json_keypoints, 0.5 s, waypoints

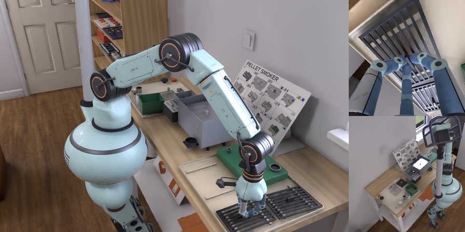R 257 -544 31, 1 0 -100, 87 49 0, 3, tips 0 -7 147, 12 8 147, -7 4 146. Base. Camera -236 -1088 786, 36 79 -50, 91 -41 -1
{"arm": {"points": [256.1, -543.3, 151.2, 246.8, -549.2, 31.2, 266.9, -537.9, 31.2], "thumb": [0.0, -6.6, 146.8], "index": [11.9, 7.6, 147.1], "middle": [-6.9, 3.9, 145.6]}, "base": [0.0, 0.0, 0.000]}

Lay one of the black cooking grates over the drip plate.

{"arm": {"points": [258.9, -535.7, 175.7, 248.1, -542.6, 55.6, 271.3, -529.5, 55.7], "thumb": [0.0, 8.5, 136.6], "index": [-11.9, -6.4, 131.3], "middle": [12.1, -7.1, 131.5]}, "base": [-0.1, 0.1, 0.000]}
